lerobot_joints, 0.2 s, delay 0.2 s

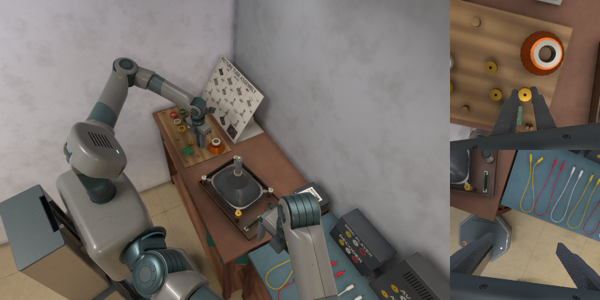R joints 124 76 -81 129 -55 115 -118, 348 -399 379, 0 0 -100, 0 -100 0, 128. L joints 104 49 -123 108 92 -66 65, 570 309 60, 1 0 -100, 16 -99 0, 25. Torso joints 633. Base. Camera 54 -508 1144, 42 50 -76, 78 -63 2
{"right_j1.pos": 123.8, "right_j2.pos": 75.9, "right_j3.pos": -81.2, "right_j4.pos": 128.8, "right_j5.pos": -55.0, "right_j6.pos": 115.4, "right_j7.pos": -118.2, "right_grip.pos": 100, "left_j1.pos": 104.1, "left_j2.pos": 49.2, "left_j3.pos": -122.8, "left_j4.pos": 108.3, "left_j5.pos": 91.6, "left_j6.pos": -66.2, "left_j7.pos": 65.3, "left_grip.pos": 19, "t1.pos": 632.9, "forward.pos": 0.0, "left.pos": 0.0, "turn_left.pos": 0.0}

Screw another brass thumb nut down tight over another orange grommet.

{"right_j1.pos": 123.9, "right_j2.pos": 75.8, "right_j3.pos": -81.2, "right_j4.pos": 128.7, "right_j5.pos": -54.9, "right_j6.pos": 115.5, "right_j7.pos": -118.2, "right_grip.pos": 100, "left_j1.pos": 107.5, "left_j2.pos": 41.0, "left_j3.pos": -120.1, "left_j4.pos": 104.2, "left_j5.pos": 98.5, "left_j6.pos": -69.4, "left_j7.pos": 84.9, "left_grip.pos": 12, "t1.pos": 631.6, "forward.pos": 0.1, "left.pos": -0.2, "turn_left.pos": 0.0}
